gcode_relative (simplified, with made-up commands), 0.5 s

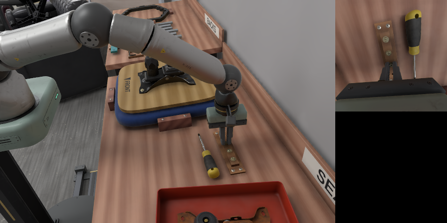R 693 -149 33, 0 0 -100, -100 9 0, 9. Base. Camera 492 -770 624, 4 81 -58, 99 -13 -11

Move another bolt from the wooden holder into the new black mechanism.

G91 G1 X-2.8 Y5.1 Z23.4 A0.0 B0.0 C0.0 S0.0
